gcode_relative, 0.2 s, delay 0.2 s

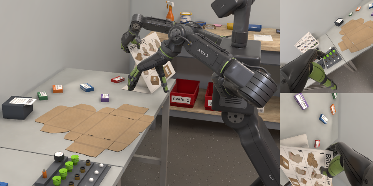R 621 -506 1092, -18 -70 -69, 92 14 -38, 47, tips 16 16 124, 21 78 126, 4 78 125, -12 78 122, -27 80 109. L 295 386 1212, 0 0 -100, -100 0 0, 96, tips 15 12 123, 21 -106 124, 4 -106 125, -13 -107 122, -28 -104 102. Base. Camera -28 1659 1704, 25 -90 -36, -96 -27 1

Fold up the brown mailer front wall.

T1 G91 G1 X2.5 Y10.0 Z10.1 A0.0 B0.0 C0.0 S46.5
T2 G91 G1 X0.2 Y0.3 Z-0.1
